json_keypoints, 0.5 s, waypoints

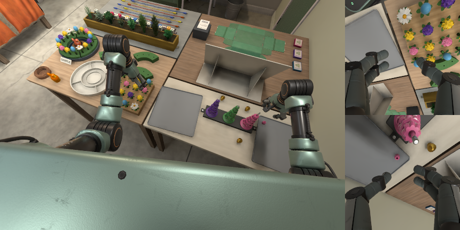R 502 -454 163, 14 -23 -96, 85 52 0, 40, tips 0 -29 146, 12 28 146, -12 28 146. L 557 230 229, 9 -7 -99, 59 81 -1, 50, tips 0 34 146, 12 -33 147, -12 -33 147. Base. Camera 116 6 815, 43 5 -90, 10 -99 0
{"right": {"points": [485.3, -426.3, 278.5, 477.0, -470.0, 163.1, 528.0, -438.5, 163.1], "thumb": [0.0, -29.1, 145.6], "index": [11.5, 27.7, 146.3], "middle": [-11.5, 28.1, 146.2]}, "left": {"points": [546.0, 238.9, 347.9, 577.4, 258.3, 228.5, 536.1, 201.9, 229.0], "thumb": [0.0, 34.2, 145.8], "index": [11.5, -32.8, 146.6], "middle": [-11.5, -32.7, 146.6]}, "base": [0.0, 0.0, 0.000]}

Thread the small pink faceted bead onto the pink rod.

{"right": {"points": [477.2, -490.0, 212.9, 493.1, -527.2, 96.0, 513.9, -470.9, 96.3], "thumb": [0.0, -28.5, 145.5], "index": [11.5, 27.9, 146.2], "middle": [-11.5, 28.7, 146.1]}, "left": {"points": [545.5, 238.5, 348.2, 577.0, 258.1, 228.8, 535.6, 201.5, 229.2], "thumb": [0.0, 34.3, 145.8], "index": [11.5, -32.5, 146.5], "middle": [-11.5, -32.5, 146.5]}}
